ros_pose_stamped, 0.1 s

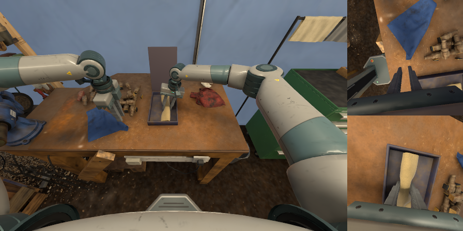R 666 46 79, 0 26 -97, -1 97 26, 34. L 501 260 191, 0 0 -100, 100 0 0, 22. Base. Head 0 50. Camera 134 2 641, 64 0 -77, 0 -100 0
right_pose: {position: {x: 0.6662, y: 0.0456, z: 0.0788}, orientation: {x: -0.007, y: 0.992, z: 0.130, w: 0.001}}
right_gripper: {position: 0.0341}
left_pose: {position: {x: 0.5006, y: 0.2602, z: 0.1907}, orientation: {x: -0.709, y: -0.705, z: 0.001, w: 0.001}}
left_gripper: {position: 0.0217}
base: {forward: 0.0000, left: 0.0000, turn_left: 0.000}
head: {pan: 0.001, tilt: 0.873}

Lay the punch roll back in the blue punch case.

right_pose: {position: {x: 0.6663, y: 0.0427, z: 0.0779}, orientation: {x: -0.007, y: 0.996, z: 0.090, w: 0.000}}
right_gripper: {position: 0.0241}
left_pose: {position: {x: 0.5008, y: 0.2602, z: 0.1906}, orientation: {x: -0.709, y: -0.705, z: 0.001, w: 0.001}}
base: {forward: 0.0000, left: 0.0001, turn_left: 0.000}
head: {pan: 0.004, tilt: 0.873}
